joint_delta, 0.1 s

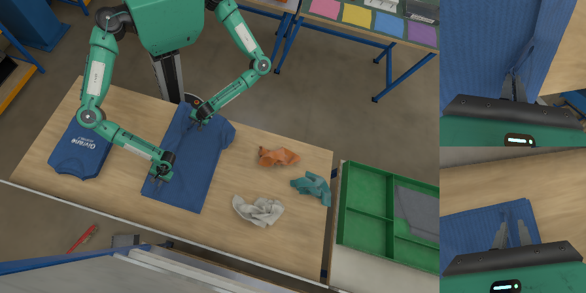R joints 61 39 -89 76 45 -83 95, 652 -377 909, 11 -47 -88, -75 -61 23, 22. L joints 58 20 -103 95 76 -58 31, 391 -33 866, -26 -27 -92, -65 -66 38, 5. Torso joints 836. Base. Camera 1006 -286 2123, -29 24 -93, 47 88 8

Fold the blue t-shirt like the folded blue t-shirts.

R501500500501500499500500 L499520508481555516435495 T499 B500500500
